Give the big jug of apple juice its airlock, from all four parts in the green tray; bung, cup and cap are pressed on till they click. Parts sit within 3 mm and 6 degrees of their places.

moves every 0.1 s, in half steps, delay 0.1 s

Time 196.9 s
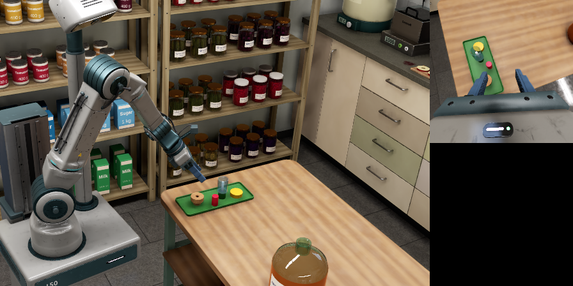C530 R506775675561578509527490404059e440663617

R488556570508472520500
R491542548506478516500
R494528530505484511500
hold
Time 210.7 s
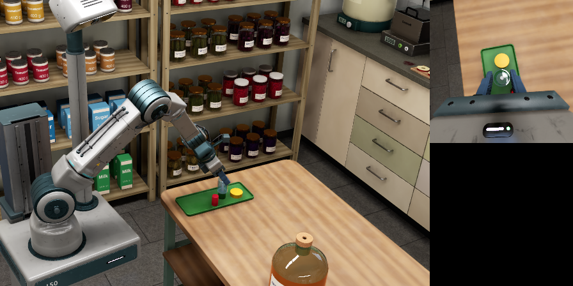C530 R528792699552583521540498408037e467684629

R502432490500508500500
R510422475500518500500
R522420454500522500500
R533422428500524500500
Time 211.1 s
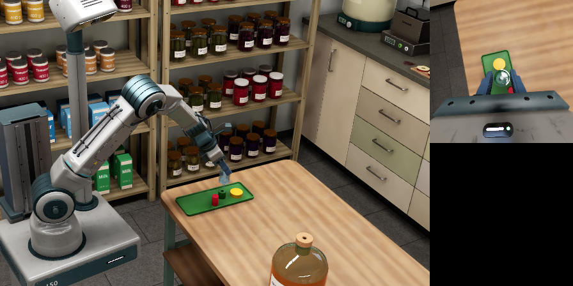C530 R529779696553583517533498406037e463680625

R539430413502522501500
R542438405500520500500
R542444405500518500500
R544446402500516500500
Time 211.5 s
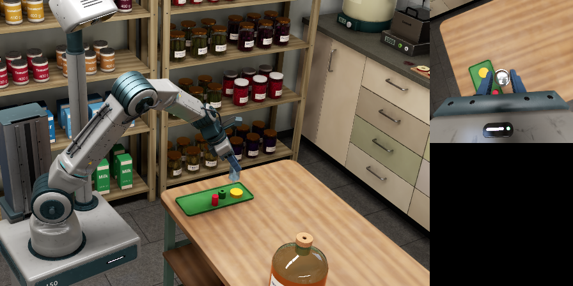C530 R538765678555583509518499402037e458673615

R543450400501514498500
R544452399501512498500
R544456399500512500500
R546456398500512500500
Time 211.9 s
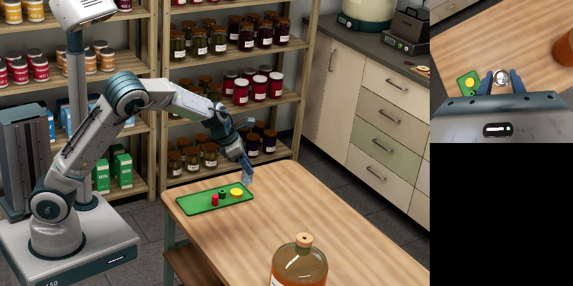C530 R546755658556583504509499400037e454669604

R545458400500512500500
R544458399500514500500
R545460397500514500500
R546464396500514500500
